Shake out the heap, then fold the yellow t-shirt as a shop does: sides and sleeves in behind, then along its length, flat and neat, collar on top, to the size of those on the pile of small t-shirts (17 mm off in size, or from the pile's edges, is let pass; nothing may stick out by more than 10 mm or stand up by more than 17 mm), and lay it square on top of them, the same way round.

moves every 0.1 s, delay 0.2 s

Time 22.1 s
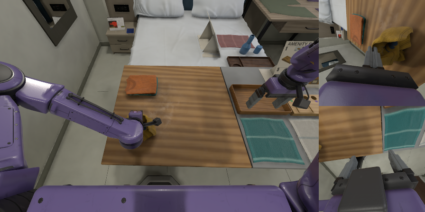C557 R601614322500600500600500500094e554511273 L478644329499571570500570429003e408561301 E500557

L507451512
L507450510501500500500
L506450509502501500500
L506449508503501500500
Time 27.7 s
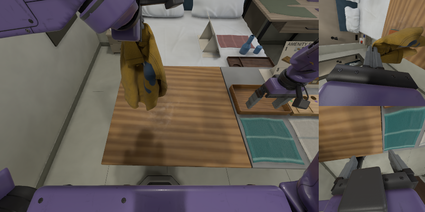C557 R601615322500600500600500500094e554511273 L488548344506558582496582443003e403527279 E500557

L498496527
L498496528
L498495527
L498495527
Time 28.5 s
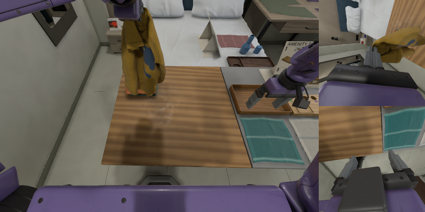C557 R601615322500600500600500500094e554511273 L486545360506558581496582442003e407529284 E500557

L498496526
L498496523
L498497519
L498497514
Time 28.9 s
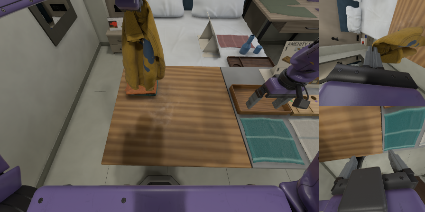C557 R601615322500600500600500500094e554511273 L486544369506558581496582442003e410530287 E500557

L499498509
L500498504
hold
hold
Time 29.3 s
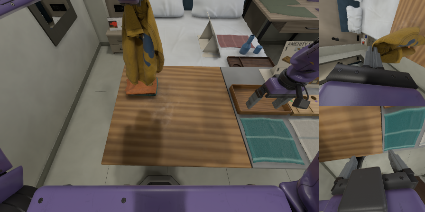C557 R601615322500600500600500500094e554511273 L485543375506558581496582443003e411531288 E500557

hold
hold
hold
hold
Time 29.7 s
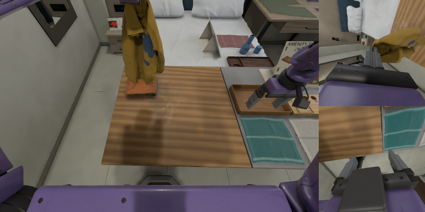C557 R601615322500600500600500500094e554511273 L485543375506558582495582443003e412531289 E500557

L499499499
hold
hold
hold
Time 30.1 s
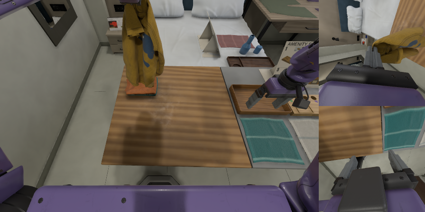C557 R601615322500600500600500500094e554511273 L485543375506558582496582443003e412531289 E500557

L500500500
hold
R499501500
R495503500499499500500
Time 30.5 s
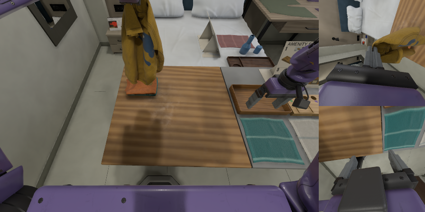C557 R601615322500600500600500500094e554511273 L485543375506558582496582443003e411531288 E500557

R489506500498498500500e501500500
R482510501497497500500e503499499
R474513502496496500500e505499499
R466515502495495500500e505499499
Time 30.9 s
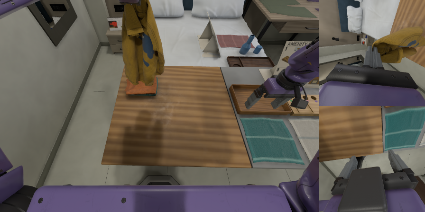C557 R600615322500600499600500501094e554511273 L485543375506557582496582443003e411531288 E500557

R458517502495493500500e506499499
R451518503496491500500e506498498
R443517504497489500500e508498498
R435516504499488501500e509498497
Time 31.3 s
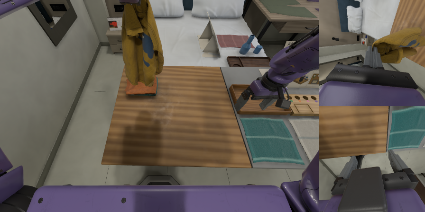C557 R591620323500600494600500506094e555511273 L485543375506558582496582443003e411531288 E500557

R426514505502488501500e510497497
R416510506505489503500e511497496
R405505506509489505500e512497496
R393499503513490510500e514497496
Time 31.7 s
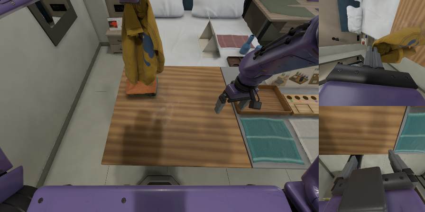C557 R571626324501600492598500519094e557510272 L485543375506558582496582443003e412531288 E500557

R379496498515494517500e519500501
R363495489513504530500e527508514
R357495482506517543500e537519529
R364489479498529553500e544531541
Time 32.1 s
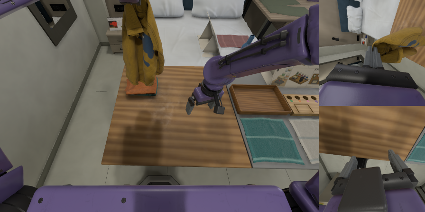C557 R539627326494600503595505529094e561509271 L485543375506558582496582443003e412531288 E500557

R381477484490538558500
R402463492483544559500
R424451504477547558500e552556542
R448443516473549556500e551560535
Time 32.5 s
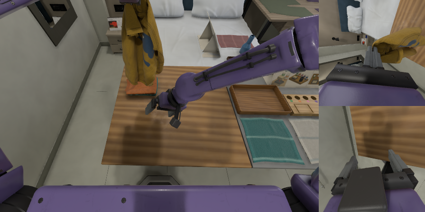C557 R495625320450585514587550507094e571517281 L485543375506557582496582443003e412531288 E500557

R470440528471550555500e548561528
R492443538470550553500e546562521
R513450545469549550500e543561514
R530459548470548547500e540559508
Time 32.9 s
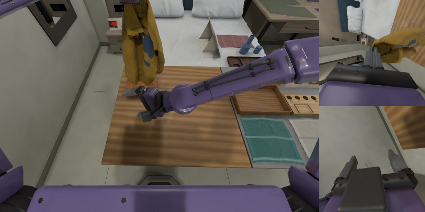C557 R474608322419549532533583455094e586533293 L485543375506557582496582443003e411531288 E500557

R544470548471545543500e537554501
R553480545473543539500e532549497
R557489540475539535500e527544494
R557496534478536532500e523538493
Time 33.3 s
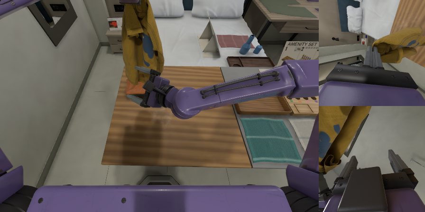C557 R479593336425522562461562432094e599551296 L485543375506558582496582443003e411531288 E500557

R555502528481532527500e521531491
R550506521485528523500e515525492
R542507516488523518500e512520493
R533507511491518513500e510515494
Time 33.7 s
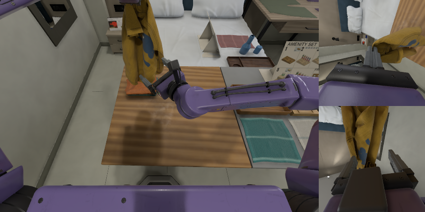C557 R497590348448518584420523445094e607563294 L485543375506557582496582443003e411531288 E500557

R523505507494512509500
hold
hold
R502501500
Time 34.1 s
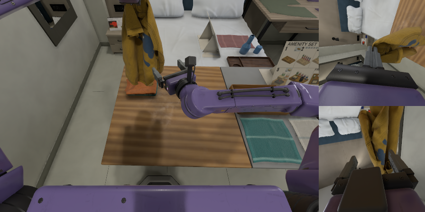C557 R509592353464520591407502463094e611568292 L485543375506558582496582443003e411531288 E500557

hold
hold
hold
R498500502500500500491
R497500506500499500471
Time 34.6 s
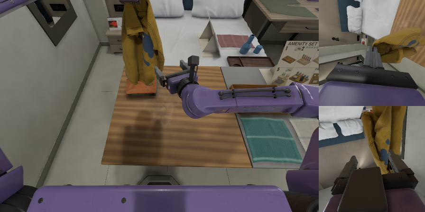C557 R510592353466521592406500465094e611569291 L485542375506557582496582443003e412531288 E500557

R494500511501499501500
R492500516502498501480
R490501518502498501500
R490501519502498501494
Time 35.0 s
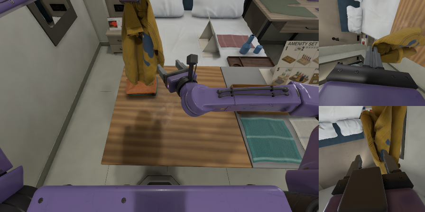C557 R509592355465520592407500464050e611569292 L485542375506557582496582443003e412531288 E500557

R490502519
R491502520501499500500
R491502520501499500500
R491503520
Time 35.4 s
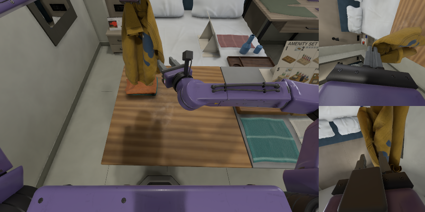C557 R506592361463518591407500463039e608570294 L485542375506558582496582443003e412531288 E500557

R491503520
R492504519
R494503516
R495503512
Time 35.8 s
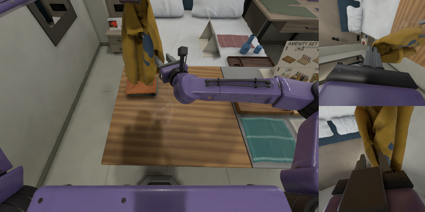C557 R503593368462517591408500462039e604571297 L485542375506558582496582443003e412531288 E500557

R497501507
R499501504
hold
R500500500500500500487
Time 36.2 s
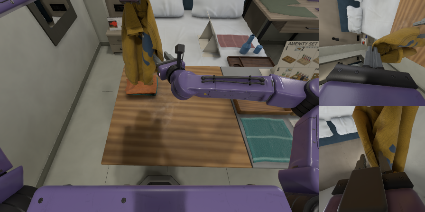C557 R501594372463517591408500462039e602572299 L485542375506558582496582443003e412531288 E500557

hold
hold
hold
hold
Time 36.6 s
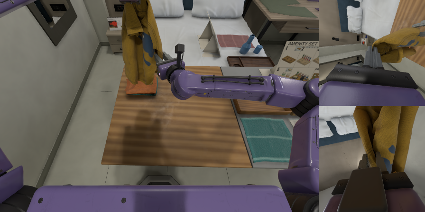C557 R501594372463517591408500462026e602572299 L485542375506558582496582443003e412531288 E500557

hold
hold
hold
hold
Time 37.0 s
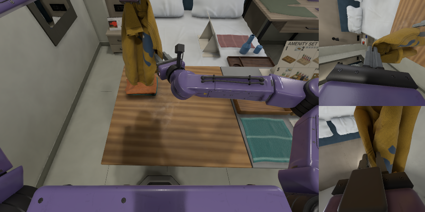C557 R501594372463517591408500462026e602572299 L485542375506558582496582443003e412531288 E500557

hold
hold
hold
hold
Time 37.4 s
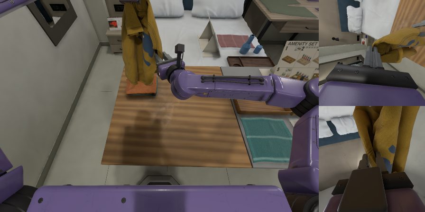C557 R501594372463517591408500462026e602572299 L485542375506558582496582443003e412531288 E500557

hold
hold
hold
hold
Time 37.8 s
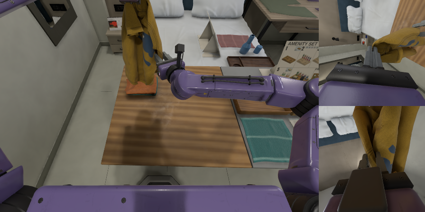C557 R501594372463517591408500462026e602572299 L485542375506558582496582443003e412531288 E500557

hold
hold
hold
hold
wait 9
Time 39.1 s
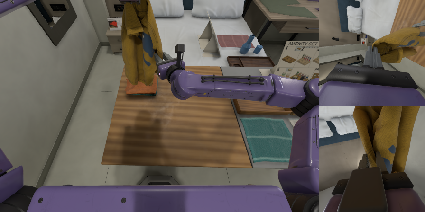C557 R501594372463517591408500462026e602572299 L485542375506558582496582443003e412531288 E500557

hold
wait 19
R500500500500500500490
R500500500500500500490
R500500500500500500496
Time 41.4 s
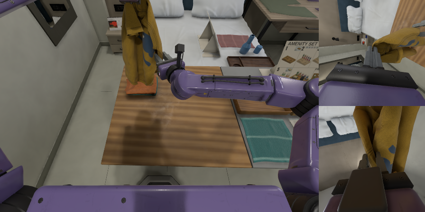C557 R501594372463517591408500462021e602572299 L485542375506558582496582443003e412531288 E500557

hold
R500499500500500500497
hold
R500499500500500500495
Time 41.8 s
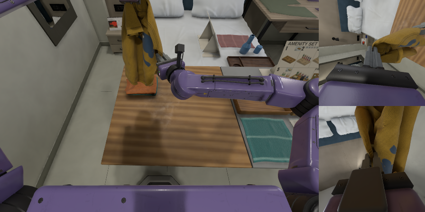C557 R501594372463517591408500462008e602572299 L485542375506558582496582443003e412531288 E500557

hold
R500500499
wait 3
R500500500
hold
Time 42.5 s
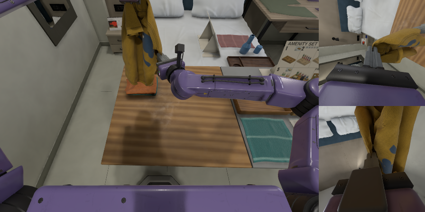C557 R501594372463517591408500462003e602572299 L485542375506558582496582443003e412531288 E500557

hold
R501499499500499499500 L500500499
R502499498500499497500 L499500498
R505498497500498495500 L499501497500501499500
R506498496500498494500 L498502496
R508497496500497492500 L498503495
R510496495500496490500 L497503495499501499500
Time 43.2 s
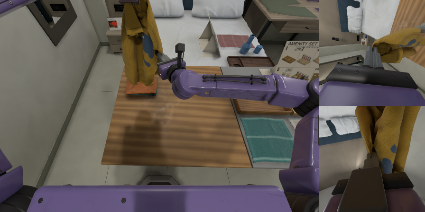C557 R502594371462519591408503461003e602571298 L485542374507557582496582443003e411531288 E500557

R512495494501495488500 L496504494499502499500
R514494493501495487500 L495505493499502498500
R515493493501494485500 L495507492499502498500
R516492493500494484500 L495507492499502498500
